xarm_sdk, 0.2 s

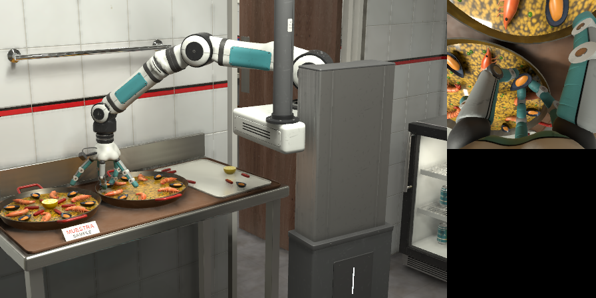R 571 488 53, 1 3 -100, 86 -51 0, 27, tips 0 -21 147, 106 -34 134, 13 18 146, -13 18 146, -109 -36 133. Base. Camera -1373 1090 705, 85 -46 -26, -48 -88 0
arm.set_servo_cartesian([570.5, 488.4, 52.8, -179.8, -1.8, 59.5])
arm.set_gripper_position(146)
arm.move_thumb(0.0, -21.1, 146.6)
arm.move_index(105.8, -34.3, 134.4)
arm.move_middle(12.6, 17.7, 146.4)
arm.move_ring(-12.8, 17.7, 146.1)
arm.move_little(-108.8, -35.6, 133.0)
base.move(0.0, 0.0, 0.0)

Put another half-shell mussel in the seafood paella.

arm.set_servo_cartesian([570.1, 489.0, 44.8, -179.9, -1.9, 59.5])
arm.set_gripper_position(65)
arm.move_thumb(0.0, -18.1, 145.4)
arm.move_index(106.7, -34.6, 133.7)
arm.move_middle(12.3, 16.5, 146.0)
arm.move_ring(-12.0, 15.7, 145.2)
arm.move_little(-108.1, -35.1, 133.7)
base.move(0.1, 0.0, 0.0)
